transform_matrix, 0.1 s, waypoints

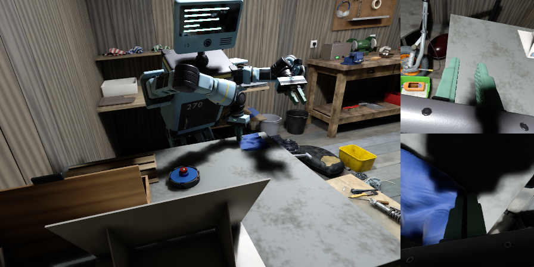R 353 77 19, 6 5 -100, -90 -42 -8, 3. L 632 163 264, 83 -29 -47, -33 -94 1, 22. Base. Camera 1261 -553 558, -83 38 -42, 44 89 -7
right matrix: 0.427 -0.902 0.061 0.353 -0.904 -0.425 0.048 0.077 -0.017 -0.076 -0.997 0.019; gripper: 0.003
left matrix: 0.451 -0.328 0.830 0.632 -0.146 -0.944 -0.295 0.163 0.880 0.012 -0.474 0.264; gripper: 0.022
base: 0.000 0.000 0.000

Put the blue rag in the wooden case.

right matrix: 0.428 -0.902 0.058 0.355 -0.904 -0.426 0.043 0.078 -0.014 -0.071 -0.997 0.030; gripper: 0.000
left matrix: 0.447 -0.328 0.832 0.633 -0.147 -0.944 -0.294 0.163 0.882 0.009 -0.471 0.264
